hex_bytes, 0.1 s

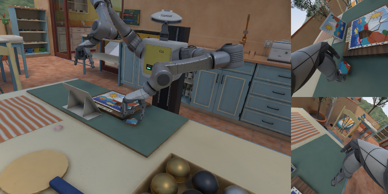R -337 255 1057, 0 100 -4, -92 2 40, 72, tips 9 -10 133, 16 111 135, 7 47 80, -11 44 71. L -29 398 740, -2 100 0, 100 2 -5, 41, tips 12 -12 134, 16 -90 136, 7 -47 80, -11 -43 71. Base. Camera 444, 3 37 93, 100 -8 0

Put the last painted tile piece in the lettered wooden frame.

7F38728317F67E28004D58008008008008008008008008008008008008008008008008008009AA800800800800800800800800800800800800800800800
